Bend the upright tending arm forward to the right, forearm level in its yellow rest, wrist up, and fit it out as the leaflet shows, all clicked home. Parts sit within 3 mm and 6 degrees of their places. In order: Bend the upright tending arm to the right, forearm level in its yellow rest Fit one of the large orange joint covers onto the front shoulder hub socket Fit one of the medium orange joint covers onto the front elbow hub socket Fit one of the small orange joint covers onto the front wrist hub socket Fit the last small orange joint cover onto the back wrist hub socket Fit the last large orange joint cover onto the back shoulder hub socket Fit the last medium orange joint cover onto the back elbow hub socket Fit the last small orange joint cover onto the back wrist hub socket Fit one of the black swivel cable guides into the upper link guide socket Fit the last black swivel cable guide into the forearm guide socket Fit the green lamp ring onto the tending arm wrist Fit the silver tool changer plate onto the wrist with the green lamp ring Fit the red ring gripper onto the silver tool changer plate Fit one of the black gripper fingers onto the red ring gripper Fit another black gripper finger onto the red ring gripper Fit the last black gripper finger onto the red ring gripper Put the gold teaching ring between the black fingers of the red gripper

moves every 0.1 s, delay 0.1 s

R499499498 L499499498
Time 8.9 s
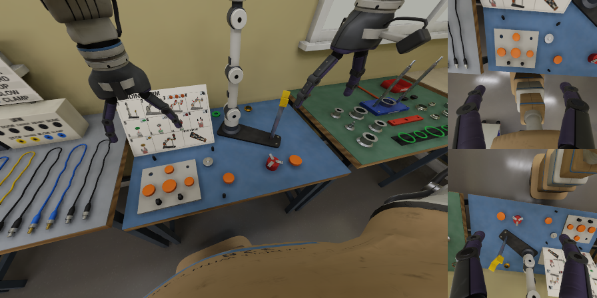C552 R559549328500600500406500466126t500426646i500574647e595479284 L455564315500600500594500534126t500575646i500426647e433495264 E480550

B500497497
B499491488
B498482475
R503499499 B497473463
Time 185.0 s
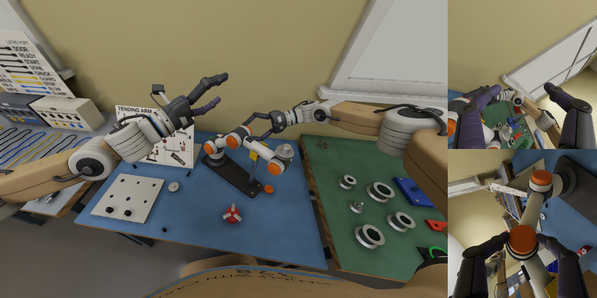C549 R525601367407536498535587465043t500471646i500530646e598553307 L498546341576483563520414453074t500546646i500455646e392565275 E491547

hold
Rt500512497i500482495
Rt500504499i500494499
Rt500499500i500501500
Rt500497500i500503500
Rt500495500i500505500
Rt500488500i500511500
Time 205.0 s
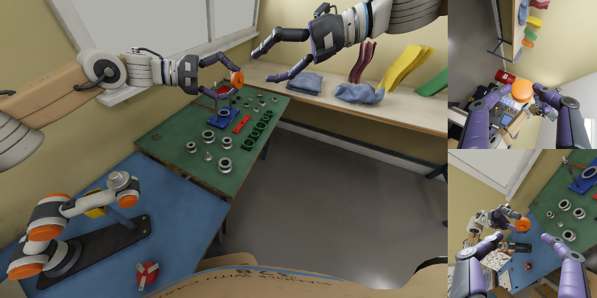C549 R526534347419550530558576530066t500458646i500541647e622512281 L508545353597517518507410544033t500525646i500475646e412539291 E491547

B503501435
B503501440
B503501444
B503500450
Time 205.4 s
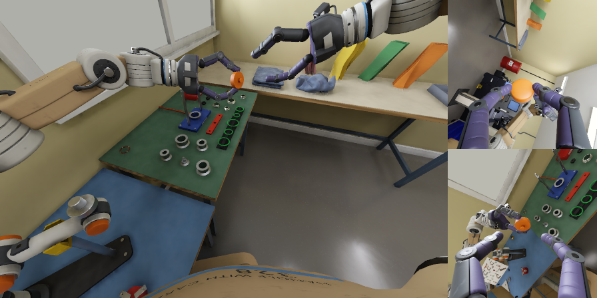C549 R526534347419550530558576530066t500458646i500541647e622512282 L508545353597517518507410544033t500525646i500475646e412539290 E491547

B502500455
B502501463
B502501468
B501500474
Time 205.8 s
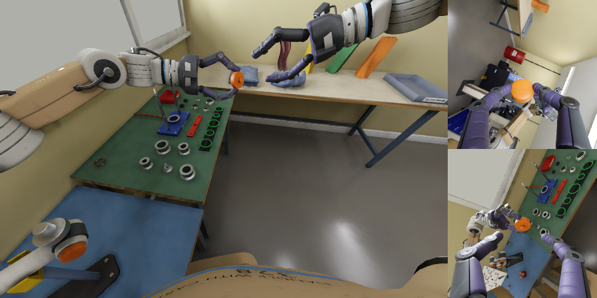C549 R526534347419550530558576530066t500458646i500541647e621512283 L508545353597517518507410544033t500525646i500475646e411539289 E491547

B501500482
B501500488
hold
hold
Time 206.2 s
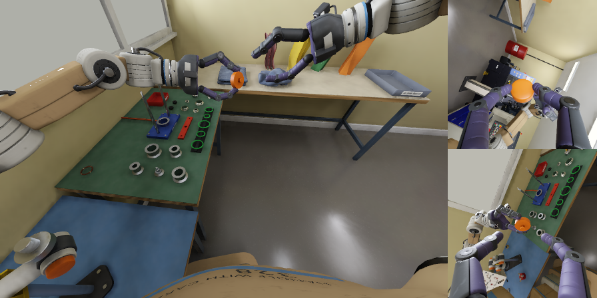C549 R526534347419550530558576530066t500458646i500541647e621512284 L508545353597517518507410544033t500525646i500475646e411539288 E491547

hold
E506500
E525500
E555500
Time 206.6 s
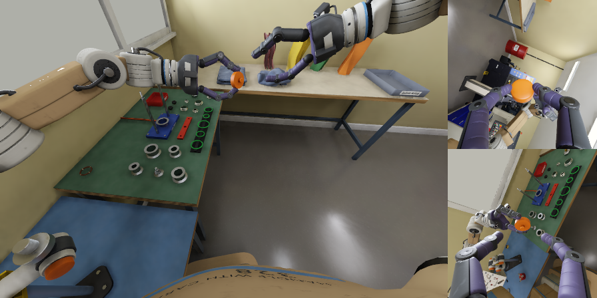C549 R527534347419551531559575530066t500458646i500541647e621512283 L509545353597517517508410544033t500525646i500475646e412539290 E492547

E588500
E618500
E639500
E648500
